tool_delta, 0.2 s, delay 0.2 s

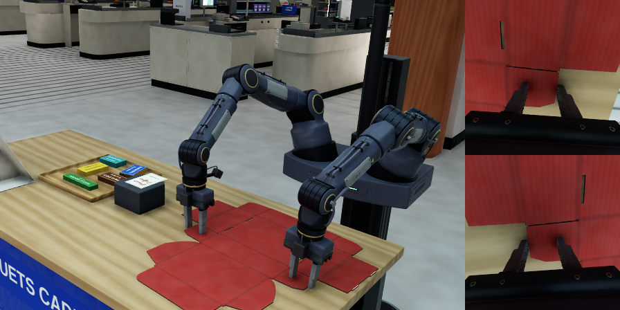R -72 688 1353, 5 100 -4, 74 -7 -66, 46. L 208 688 1104, -5 100 5, 74 7 -67, 46. Base. Camera 702, 2 32 95, 100 -5 0

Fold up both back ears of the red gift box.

R500505496498500499499 L500497496501500500499 B500500500
